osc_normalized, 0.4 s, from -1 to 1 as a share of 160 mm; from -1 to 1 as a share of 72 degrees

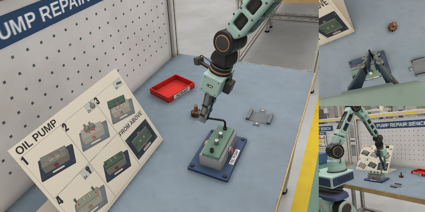R 510 -90 110, 27 1 -96, -7 -100 -3, 10. Base. Camera 194 619 702, 47 -68 -57, -86 -50 -11

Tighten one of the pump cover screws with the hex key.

[-0.054, -0.156, 0.002, 0.002, -0.003, -0.317, 1.00, 0.000, 0.000, 0.000]
